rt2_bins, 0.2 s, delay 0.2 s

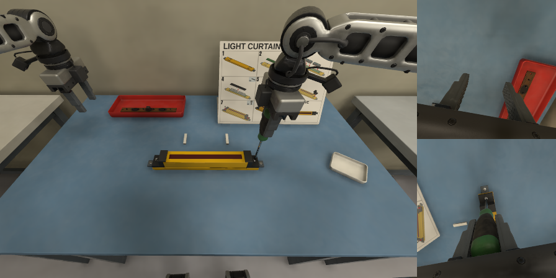R 405 -164 176, 0 0 -100, -100 1 0, 29. L 570 377 152, 1 0 -100, 100 -5 1, 57. Base. Head -2 49. Camera 118 -3 464, 66 -3 -75, -4 -100 0

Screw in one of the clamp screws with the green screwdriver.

0 127 127 128 128 128 216 210 128 128 128 128 128 128 124 128 128 128 128 128
